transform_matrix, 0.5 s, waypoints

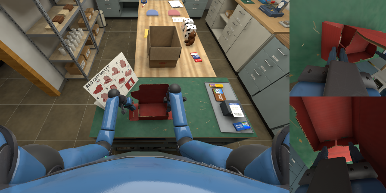R 492 -178 77, 1 0 -100, 100 3 1, 69. L 476 92 68, 1 -45 -90, 3 -89 45, 15. Base. Head 0 58. Camera 94 1 850, 53 0 -85, 0 -100 0
right matrix: -0.031 0.999 0.015 0.492 1.000 0.031 0.005 -0.178 0.004 0.015 -1.000 0.077; gripper: 0.069
left matrix: 0.999 0.030 0.012 0.476 0.032 -0.895 -0.446 0.092 -0.003 0.446 -0.895 0.068; gripper: 0.015
base: 0.000 0.000 0.000
head: 0.000 1.013

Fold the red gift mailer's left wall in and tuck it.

right matrix: -0.030 1.000 -0.002 0.492 1.000 0.030 0.002 -0.179 0.002 -0.002 -1.000 0.064; gripper: 0.070
left matrix: 1.000 0.027 0.015 0.479 0.031 -0.899 -0.437 0.081 0.002 0.437 -0.899 0.049; gripper: 0.018
